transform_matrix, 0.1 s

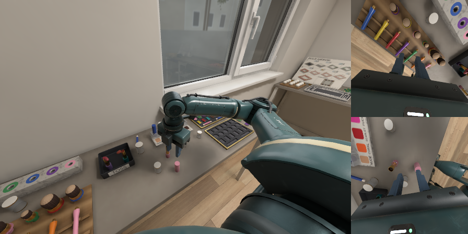R 361 -205 100, 1 0 -100, -94 -33 -1, 35. L 385 302 162, 1 0 -100, 51 -86 1, 30. Base. Camera 103 -48 474, 69 -45 -57, -54 -84 0
right matrix: 0.328 -0.945 0.014 0.361 -0.945 -0.328 -0.004 -0.205 0.008 -0.012 -1.000 0.100; gripper: 0.035
left matrix: 0.860 0.511 0.013 0.385 0.511 -0.860 -0.004 0.302 0.009 0.010 -1.000 0.162; gripper: 0.030
base: 0.000 0.000 0.000

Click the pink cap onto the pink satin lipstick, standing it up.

right matrix: 0.575 -0.818 0.014 0.337 -0.818 -0.575 0.000 -0.206 0.008 -0.012 -1.000 0.091
left matrix: 0.860 0.511 0.013 0.385 0.511 -0.860 -0.003 0.302 0.009 0.010 -1.000 0.162
